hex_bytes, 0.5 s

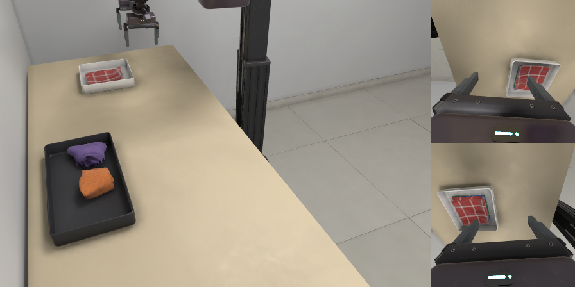R -380 591 1709, 0 98 -18, 94 6 34, 110. L -311 591 1517, -10 99 10, -94 -6 -34, 110. Base. Camera 803, 0 60 80, 100 0 0

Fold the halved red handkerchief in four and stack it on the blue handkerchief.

7FF7F77FC8008008000008088017FE800800800006800800800
